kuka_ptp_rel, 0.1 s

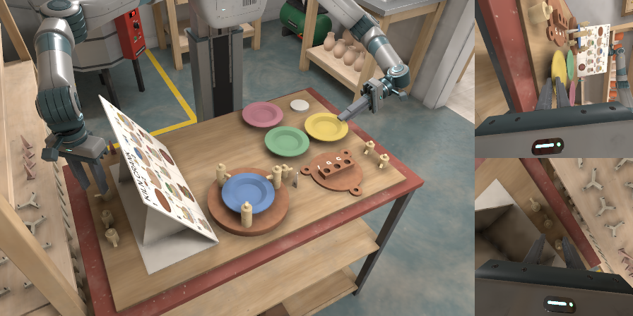R joints 91 64 -98 58 -86 83 38, 621 -679 950, 0 -1 -100, -69 -73 1, 44. L joints 37 42 -43 82 118 -66 10, 617 159 864, 3 -92 -39, 2 -39 92, 10. Torso joints 733. Base. Camera 1323 -612 1640, -64 32 -70, 45 89 -1

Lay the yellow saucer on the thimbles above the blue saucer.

R: PTP_REL {A1 0.40, A2 1.31, A3 -1.63, A4 2.56, A5 0.09, A6 -1.28, A7 1.19}
L: PTP_REL {A1 0.03, A2 0.03, A3 -0.02, A4 0.05, A5 -0.13, A6 0.14, A7 0.07}
L: GRIP(0.0)
